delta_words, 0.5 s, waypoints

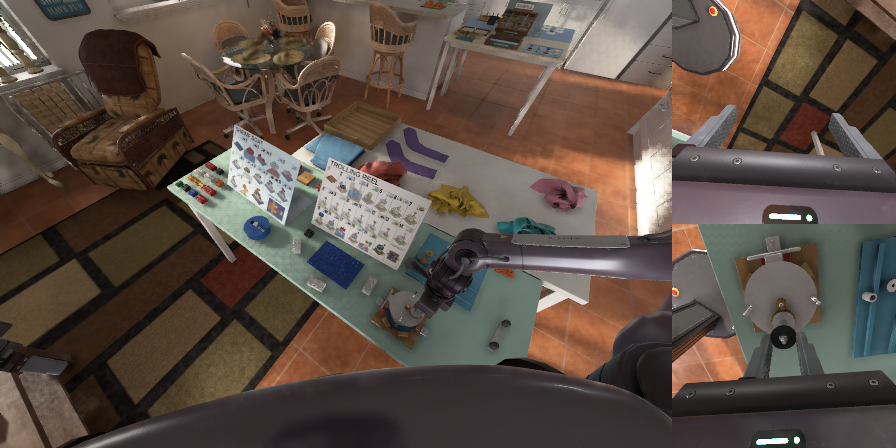R 251 687 230, 0 100 1, 65 0 76, 28. L -559 495 68, 0 100 0, -98 0 20, 110. Base. Camera 851, 0 79 61, 100 0 0

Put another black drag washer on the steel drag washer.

R down 4 close 4 L right 0 B500500500
